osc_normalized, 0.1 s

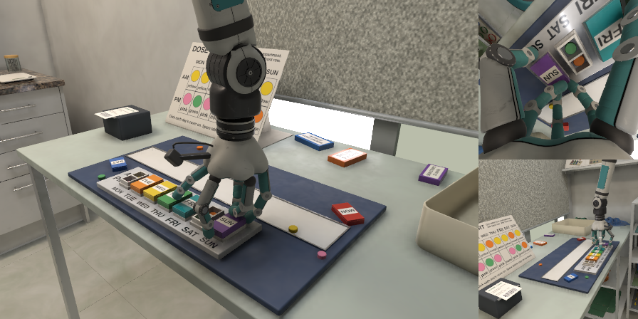R 492 -68 48, -1 1 -100, 99 10 -1, 52, tips 0 -61 145, 112 -37 130, 13 16 146, -14 16 146, 7 3 134. Base. Camera 150 -470 383, 61 69 -40, 75 -66 -1

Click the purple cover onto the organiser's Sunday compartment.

[0.000, 0.000, 0.000, 0.000, 0.000, 0.000, 0.58, 0.000, 0.000, 0.000, 0.000, 0.000, 0.000, 0.000, 0.000, 0.000, 0.000, 0.000, 0.000, 0.000, 0.000, 0.000, 0.000, 0.000, 0.000]
